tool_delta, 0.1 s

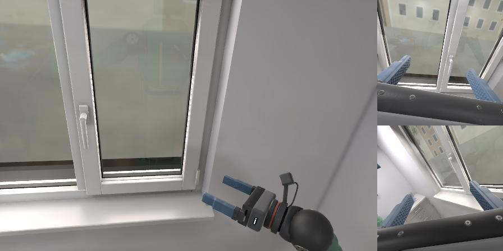R 113 467 481, -85 2 52, 51 28 82, 110. L -392 303 386, -8 7 99, 99 9 7, 110. Camera 1980, 5 53 85, 100 -9 0

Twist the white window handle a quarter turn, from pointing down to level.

R475521545499504496496 L500500500500500500500
